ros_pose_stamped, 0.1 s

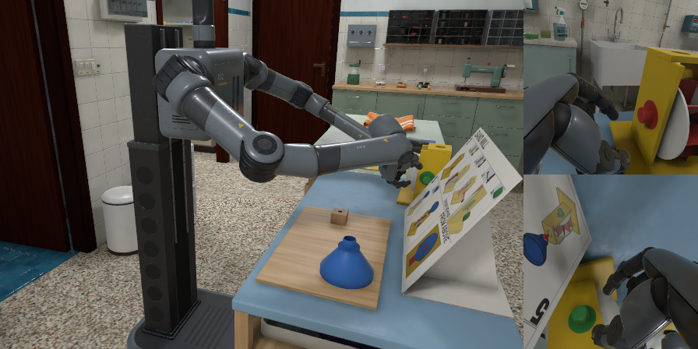R 668 67 107, 67 69 -26, -51 18 -84, 24, tips 17 18 123, 26 74 125, 6 44 75, -13 40 67. L 707 252 77, 17 -73 -66, -97 -1 -24, 24, tips 17 -18 123, 26 -74 125, 6 -44 75, -13 -40 66. Base. Camera 573 -1086 469, -28 90 -33, 95 30 2
right_pose: {position: {x: 0.6675, y: 0.0675, z: 0.1075}, orientation: {x: -0.637, y: 0.473, z: -0.079, w: 0.603}}
right_gripper: {position: 0.0244}
right_thumb: {thumb_x: 0.0169, thumb_y: 0.0180, thumb_z: 0.1231}
right_index: {index_x: 0.0260, index_y: 0.0741, index_z: 0.1248}
right_middle: {middle_x: 0.0056, middle_y: 0.0437, middle_z: 0.0748}
right_ring: {ring_x: -0.0131, ring_y: 0.0401, ring_z: 0.0666}
left_pose: {position: {x: 0.7070, y: 0.2519, z: 0.0773}, orientation: {x: 0.613, y: -0.673, z: 0.362, w: 0.201}}
left_gripper: {position: 0.0243}
left_thumb: {thumb_x: 0.0171, thumb_y: -0.0183, thumb_z: 0.1232}
left_index: {index_x: 0.0260, index_y: -0.0745, index_z: 0.1250}
left_middle: {middle_x: 0.0056, middle_y: -0.0436, middle_z: 0.0749}
left_ring: {ring_x: -0.0131, ring_y: -0.0402, ring_z: 0.0663}
base: {forward: 0.0000, left: 0.0000, turn_left: 0.000}

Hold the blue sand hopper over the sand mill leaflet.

right_pose: {position: {x: 0.6651, y: 0.0663, z: 0.1093}, orientation: {x: -0.638, y: 0.473, z: -0.077, w: 0.603}}
right_gripper: {position: 0.0249}
right_thumb: {thumb_x: 0.0163, thumb_y: 0.0177, thumb_z: 0.1230}
right_index: {index_x: 0.0261, index_y: 0.0739, index_z: 0.1248}
right_middle: {middle_x: 0.0056, middle_y: 0.0437, middle_z: 0.0750}
right_ring: {ring_x: -0.0132, ring_y: 0.0402, ring_z: 0.0664}
left_pose: {position: {x: 0.7067, y: 0.2531, z: 0.0775}, orientation: {x: 0.613, y: -0.673, z: 0.362, w: 0.201}}
left_gripper: {position: 0.0242}
left_thumb: {thumb_x: 0.0170, thumb_y: -0.0182, thumb_z: 0.1232}
left_index: {index_x: 0.0262, index_y: -0.0737, index_z: 0.1249}
left_middle: {middle_x: 0.0056, middle_y: -0.0436, middle_z: 0.0750}
left_ring: {ring_x: -0.0132, ring_y: -0.0405, ring_z: 0.0657}
